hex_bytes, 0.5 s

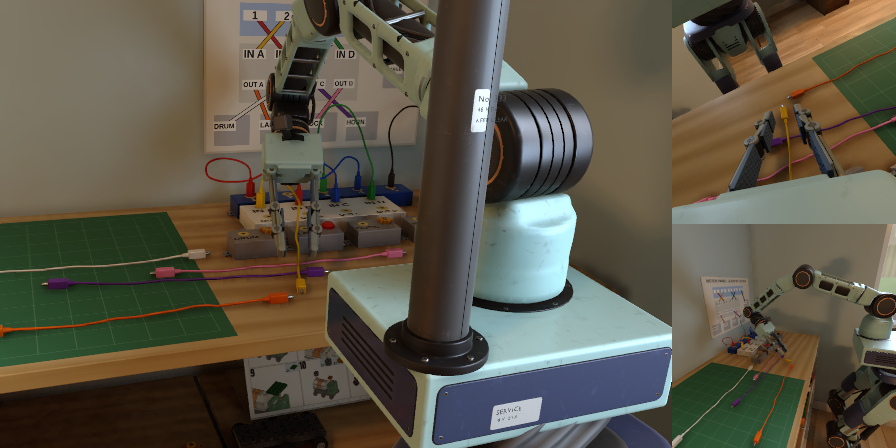R -36 436 1132, 11 68 -72, -99 0 -15, 35. Base. Camera 501, 2 34 94, 100 -6 0

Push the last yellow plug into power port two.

77D7CB9E47A67E884DCDB800800800
